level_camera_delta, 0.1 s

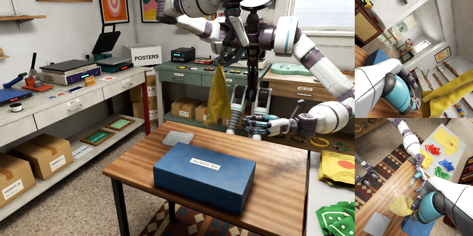R 185 199 997, -50 84 21, 77 54 -32, 0, tips 16 49 154, 26 62 154, 6 65 155. L 294 451 939, -86 -1 51, 51 -1 86, 26, tips 22 -35 153, 30 -81 154, 6 -82 154. Base. Camera 1456, -1 42 91, 100 2 0

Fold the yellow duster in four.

R500500500500500500500t508528490i503484494m500490495 L482500503508507512492t500496500i500502500m500502500 B500500500
